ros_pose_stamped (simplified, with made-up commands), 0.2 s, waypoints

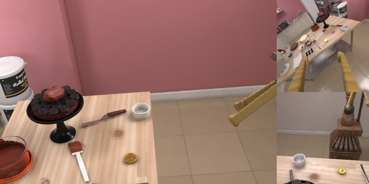R 666 -33 1210, 74 -4 -67, -36 -87 -34, 140. Camera 976 921 1981, 3 -83 -56, -100 2 -8
pose: {position: {x: 0.6656, y: -0.0329, z: 1.2103}, orientation: {x: -0.881, y: 0.241, z: -0.399, w: 0.085}}
gripper: {position: 0.1400}

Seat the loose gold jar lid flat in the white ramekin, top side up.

pose: {position: {x: 0.7254, y: -0.0441, z: 1.1803}, orientation: {x: -0.879, y: 0.245, z: -0.407, w: 0.043}}
